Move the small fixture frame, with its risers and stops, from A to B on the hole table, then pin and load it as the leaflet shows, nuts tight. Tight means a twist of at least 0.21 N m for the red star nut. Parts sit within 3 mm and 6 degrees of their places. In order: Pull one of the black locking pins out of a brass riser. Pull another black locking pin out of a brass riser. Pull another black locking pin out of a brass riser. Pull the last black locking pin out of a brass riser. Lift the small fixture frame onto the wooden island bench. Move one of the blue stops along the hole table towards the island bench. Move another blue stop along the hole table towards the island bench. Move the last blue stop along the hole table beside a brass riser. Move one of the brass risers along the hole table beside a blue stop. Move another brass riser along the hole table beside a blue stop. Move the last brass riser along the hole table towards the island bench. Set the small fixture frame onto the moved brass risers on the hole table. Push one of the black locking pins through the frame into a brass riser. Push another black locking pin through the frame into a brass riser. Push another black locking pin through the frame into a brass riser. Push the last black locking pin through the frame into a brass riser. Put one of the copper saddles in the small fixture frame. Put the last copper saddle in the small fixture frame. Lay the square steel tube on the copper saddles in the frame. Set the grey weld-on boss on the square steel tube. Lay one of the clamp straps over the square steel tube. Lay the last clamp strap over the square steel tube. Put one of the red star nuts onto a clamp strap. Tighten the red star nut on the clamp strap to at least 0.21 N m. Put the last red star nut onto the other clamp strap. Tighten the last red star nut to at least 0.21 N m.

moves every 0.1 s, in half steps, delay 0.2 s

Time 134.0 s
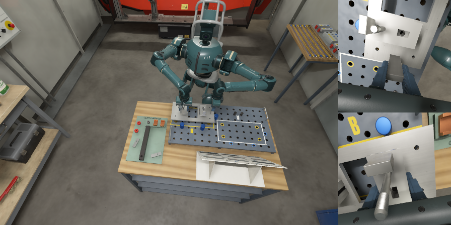C555 R521740427500600499400500510045e477669486 L573729422500600500510500599028e648677432

R503502500498500504500 L501506502
R504514499 L503520500498500501500
R504524499 L503528500
R504526499 L502528499500500500500
R503522500 L500524500
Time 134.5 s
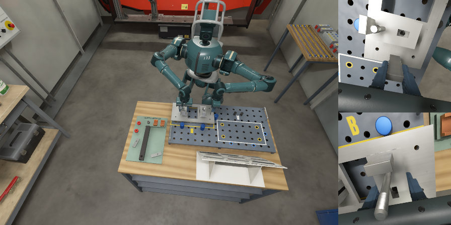C555 R521742427499600499400499510045e477670486 L574732422499600499510501599028e649678433

R503516500 L502518499
R503506500 L501508502
hold
hold
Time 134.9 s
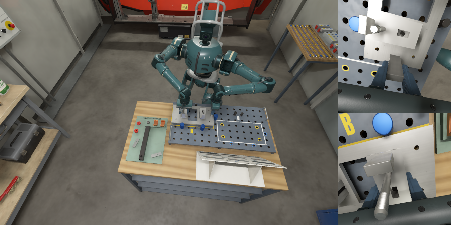C555 R521748426499600499400499510045e478673484 L574738421500600499510501599028e649681432

R501492502
hold
R501494502 L498496501
hold
R501496502 L498498501
R501498502 L498500501
R501500502 L498502501
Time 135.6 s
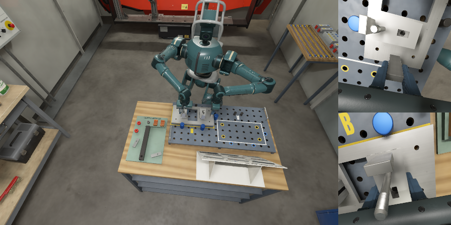C555 R521749426499600499400499510045e478674484 L574739421500600499510501599028e649681432

R501500502 L498504501
R501502502
hold
hold
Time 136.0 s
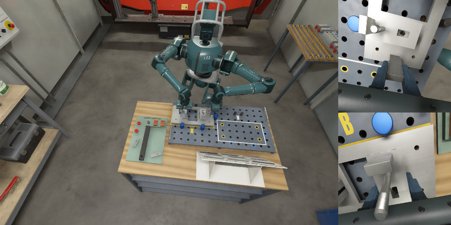C555 R521749426499600499400500510045e478674484 L574739421500600499510501599028e649681432

R501508502498502501515 L498508501500500500514
hold
hold
hold
R498490501 L501488502
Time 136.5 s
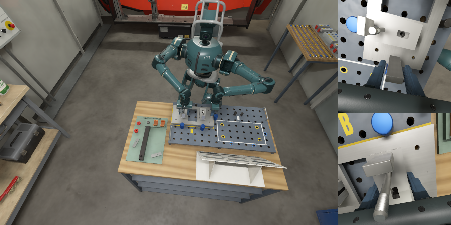C555 R522750426499600499401500511056e478675484 L574740421500600500510500599042e649682432

R500470500 L501470502
R500452500 L501454502
R498444501 L503444500e502474506
R506444513502500499493 L517446501500498500500
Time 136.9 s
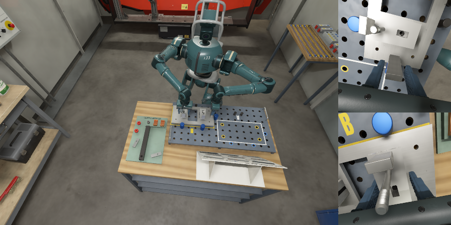C555 R522746426499600498401499511060e478672485 L574736422500600500510501599042e649680432

R518440532 L543454507500494500500
R530462556500498500484 L571478512500488500496
R543496577e492466518 L590508515500486500500
R545532583500500500489 L595532515502486499500
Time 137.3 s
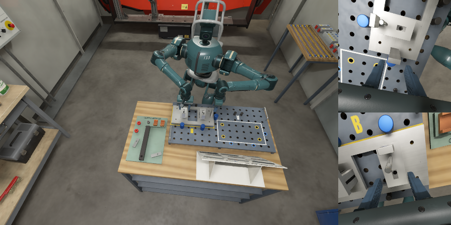C555 R523736429500600499401500511053e477667487 L578727422499600499508501600042e653678435

R544550578502500499500 L595540515502484499500
R535556562 L597544517500484497496
R523552538 L597544517499484498500
R510538518 L593546515500486500500
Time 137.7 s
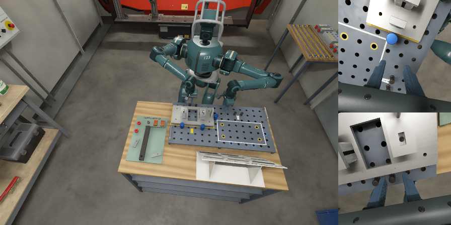C555 R532740445500600498400500510033e476662489 L597731425499600500498500600038e669686448

L586550513502486499500
L567552510502490499500
R499500498 L541546507499494498500e515522545
L520532504499496498500
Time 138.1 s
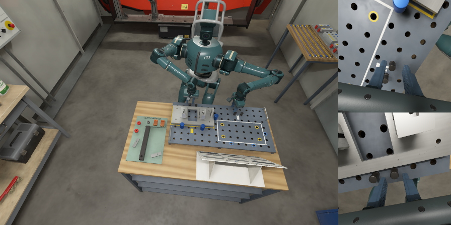C555 R535748450500600499400500510033e477665488 L617741429500600500487500599034e681695467

L506514500
hold
L500500500
hold
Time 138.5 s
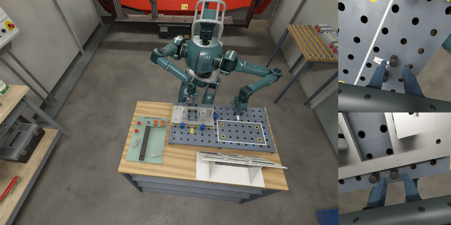C555 R535748450500600499400500510033e477665488 L622748430500600499484501599034e684698473

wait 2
L499500498
R502502499
hold
R500500500
hold
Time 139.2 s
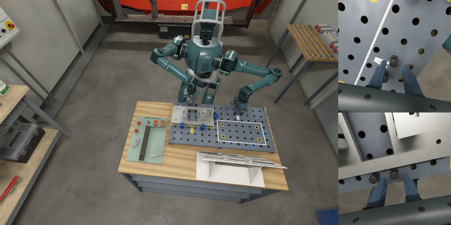C555 R535748450500600499400500510033e477665488 L622748429500600499484501599034e684698473

R500502500 L500504500
R500516500 L502518499
R500532500 L502532499
R500538500 L500536497
R500534500500500500467 L502534499500500500466
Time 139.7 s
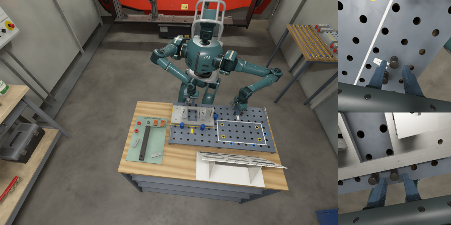C555 R535750450500600499400500510033e477666487 L622751429500600499484501599034e684698473

R500520500 L500520500
R500506500 L500508500
hold
L500500500
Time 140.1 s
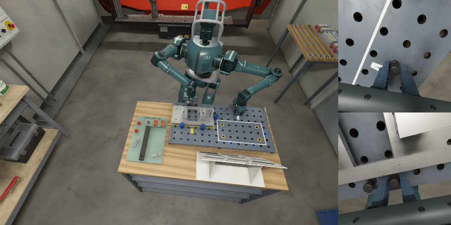C555 R535756450500600499400500510020e478669486 L623756429501600500484501599020e684697473

hold
R500496500 L500496500
R500478500 L500480500
R500456500 L500462500
R500440500 L497448500
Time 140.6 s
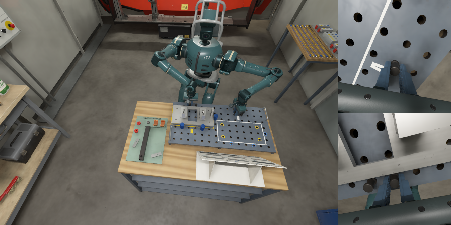C555 R535755450500600499400500510019e477669486 L623756429500600500484501599019e684697473

R497432497500496500500 L490444498
R490416488500486500500 L467440486500496500500
R478406474500472500500 L441442477502492499500
R462412453500452500500 L421446470502488499500
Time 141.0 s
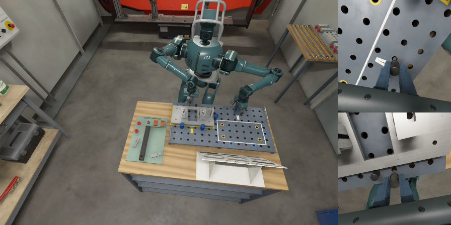C555 R535742450500600498400500508019e476664488 L621745429500600499483501599019e683697472

R448430434500432500500 L413450467500488500500
R437454422501418502500 L410454464498486501500
R432474416498410501500 L409458465498486501500
R432494416500408500500 L409462465501488502500e426454430
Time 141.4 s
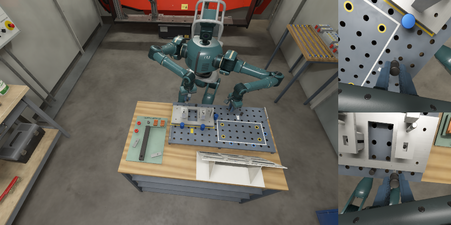C555 R526725439500600499405500469019e473661491 L605734422501600500475501597019e675689455

R432510419498410501500e514536480 L406468465501488502500e422454435
R440534425498418501500e517540477 L403478462498486501500e415460442
R453552440498434501500 L409498465498486501500e413474448
R471558464498460501500 L424528471498488501500
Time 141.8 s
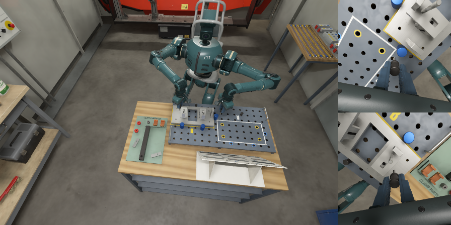C555 R512725422500600499442499418019e474669488 L585726415500600500466500594019e659680439

R487554482498480501500 L445552479500492500500
R498544494 L471556488
R502536499 L490546495
R501520502 L500536500498500501500
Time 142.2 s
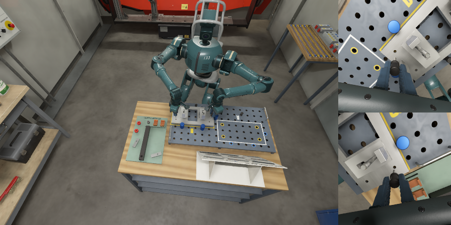C555 R506736415500600499465499406019e476677484 L570733410501600500459500591019e644677430

L501528502
L501518502
L502506499
hold
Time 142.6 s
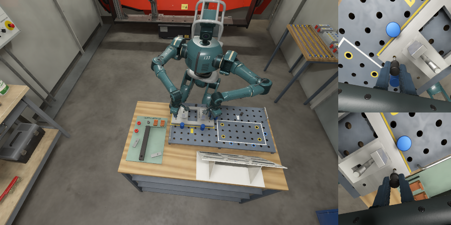C555 R506740415499600499465499406019e476679484 L570740409500600500459501591019e642680429

hold
R500502500 L500502500
R500506500 L500506500
R500510500 L500512500
R500514500 L500516500
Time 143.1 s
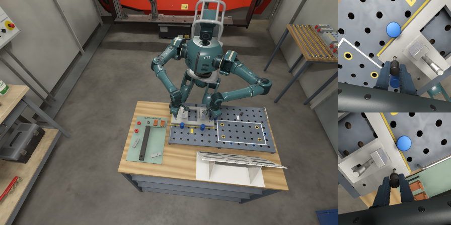C555 R506740415499600499465499406019e476679484 L570740409500600499459501591019e643681429

R502518499 L500518500
R503522500 L500522500
R501524502 L500524500
R500526500 L500524500
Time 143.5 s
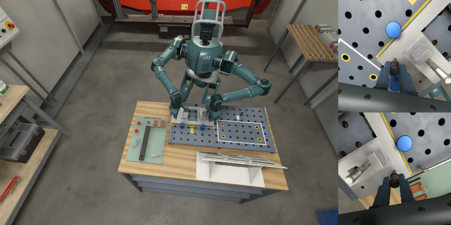C555 R506743415499600499465499406019e476681484 L570744409500600500459501591019e642682429

R500524500 L500524500
R500520500 L500520500
R500512500 L500512500
L500504500
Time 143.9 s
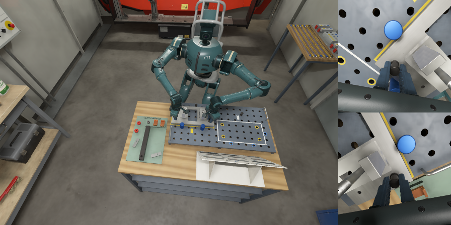C555 R506748415499600499465499406019e476683483 L570749409500600500459501591019e642684428

hold
hold
R500502500500500500511 L500502500500500500511
hold
hold
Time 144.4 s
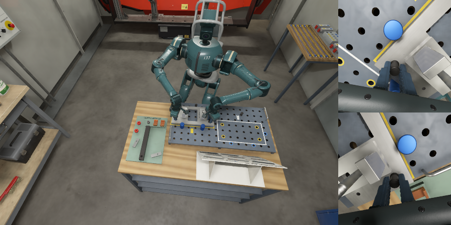C555 R506749415499600499465499406019e476684483 L570750409500600499459501591019e642685428

hold
R500486500 L500486500
R500464500 L500464500e503482503
R503436503500502500500 L501438502e505472506
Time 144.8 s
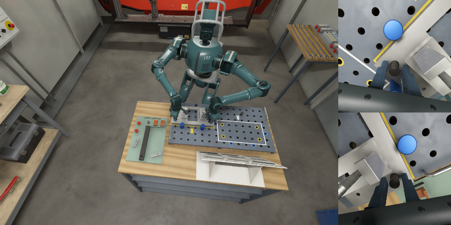C555 R506750415499600499465499406030e476684483 L570750409500600499459501591030e642685428

R505414506500506500500 L504414502e508466509
R513402512500514500500 L514402504500498500500e515464514
R523402520500522500500 L525400507500496500500e523470517
R542416533500536500500 L546420513500494500500e539484524
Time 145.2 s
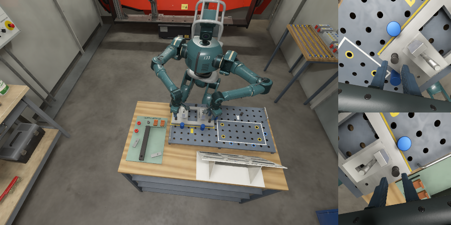C555 R507735416499600499462499408030e476678484 L571736409500600499459501591030e643680429

R559444550502552499500 L571458521502492499500e559502534
R572478559502566499500 L590494525502490499500
R575512562500570500500 L596520528502490499500
R575538562500570500500 L596534528500490500500
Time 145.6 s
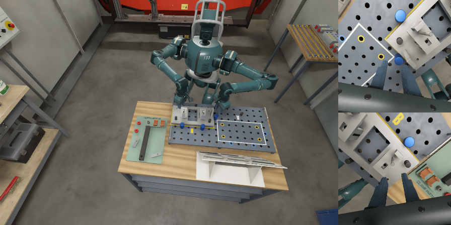C555 R517720424500600499436499423030e476667487 L582722413500600499454501589030e651676434

R574550561502568499500e517484498 L596538528500488500500
R571556557502566499500e523488493 L596538528500488500500
R568558554500564500500 L595538527502490499500
R563562551500560500503 L593540528502490499503
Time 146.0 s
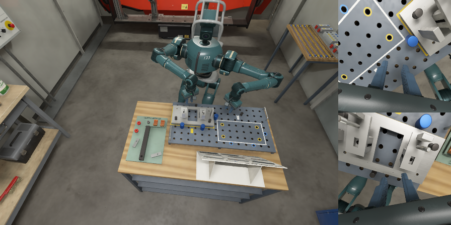C555 R533728437500600499407499463030e478663488 L602729419500600499447500585030e669685447

R556566547502554499500 L593542528502488499500
R544562536502540499500 L592544526500490500500
R527554522500524500500 L586548523499490498500e532544592
R511536509500510500500 L568548520500492497500e520534572
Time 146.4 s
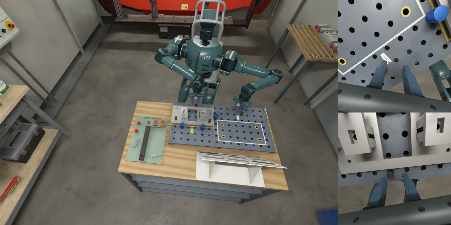C555 R545741447500600499400500502033e484663485 L622738424500600500441500580033e681695465

L544544514502494499500e509522547
L522532507
hold
hold
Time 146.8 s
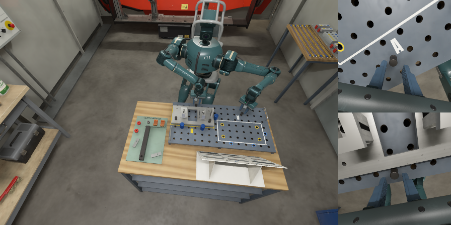C555 R548748449500600499400500509033e487666483 L634747428500600500437500577033e686702481

hold
R500518500 L500516497
R502534499 L500532497
R502540499 L500540497
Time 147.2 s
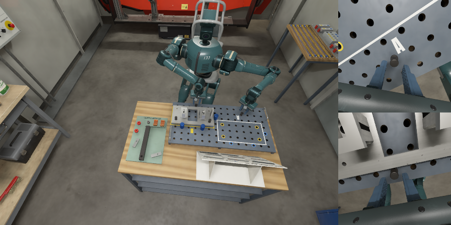C555 R548748448500600499400500509033e487666483 L635748428500600500437500577033e686702483

R500534500499502498500 L500534500
R500522500 L500520500
R500508500500500500500
R500500500
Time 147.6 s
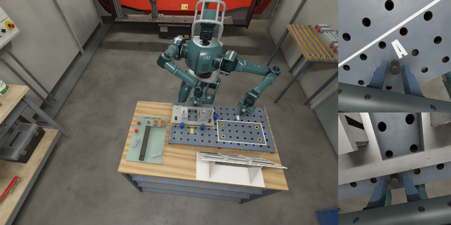C555 R548756448500600499401500510033e488669481 L635756428500600500437500578033e686701483

R500500500500500500467 L500500500500500500467
hold
hold
hold
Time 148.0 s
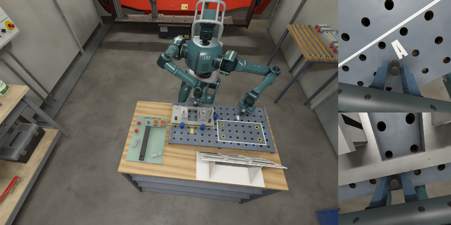C555 R548756448500600499400500510023e488670481 L635756428500600500437500577024e686701483

R500496500 L500496500
R500480500 L500478500
R500460500 L498458501e500508500
R498446501 L491444502
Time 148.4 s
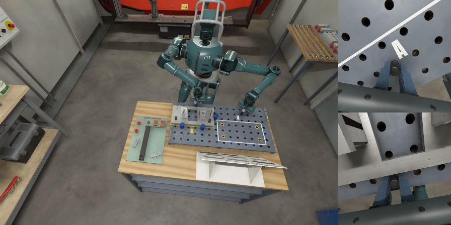C555 R548755448500600499401500510019e488670481 L635756428500600500437500578019e686701483

R494442500 L480442501500498500500
R473436494 L447446503500494500500
R447438488 L414454508500490500500
R420450482 L393464511500486500500
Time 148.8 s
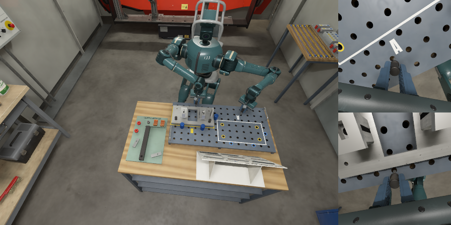C555 R547744448500600498401500510019e487665484 L632744428500600500436500577019e686701481

R405466479 L386470512500486500500
R399476479 L387476513500486500500
R400480476e445498534 L387478510500486500500
R404490478e452500531 L386482512501486502500e422442407
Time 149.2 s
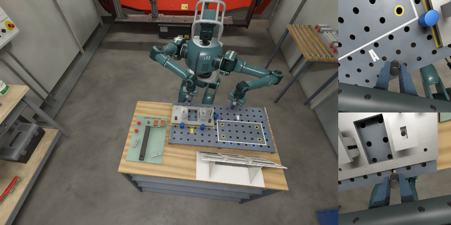C555 R530735445501600499401501510019e475661490 L610737430501600499429501571019e680694463

R414502480 L384486510501486502500
R441516487 L390492511498486501500
R471528494 L397500510500488503500
R492532499 L426512506500490503500
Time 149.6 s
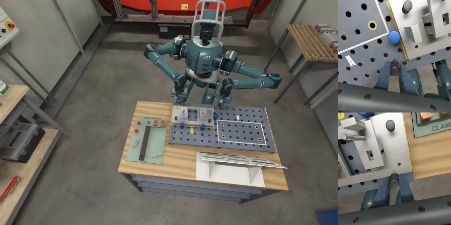C555 R511733441500600499401500510019e465662497 L586733433501600500422501563019e663682442

R500528500 L457524503
R502516499 L483532502
L497530500
R500500500 L502520499500500500500
